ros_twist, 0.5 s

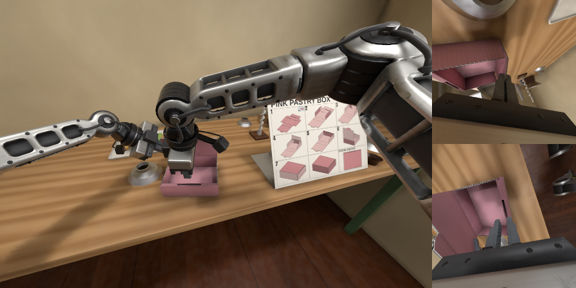R 431 4 125, 24 1 -97, -96 17 -23, 13. L 571 62 101, 23 -70 -67, 87 -16 47, 2. Base. Camera 127 -17 414, 81 -16 -56, -19 -98 0

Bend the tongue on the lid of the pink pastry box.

right_twist: {linear: {x: 0.092, y: 0.012, z: 0.161}, angular: {x: 0.08, y: -0.48, z: 0.04}}
right_gripper: {position: 0.000}
left_twist: {linear: {x: 0.000, y: 0.000, z: 0.000}, angular: {x: 0.00, y: 0.00, z: 0.00}}
left_gripper: {position: 0.000}
cmd_vel: {linear: {x: 0.000, y: 0.000}, angular: {z: 0.000}}
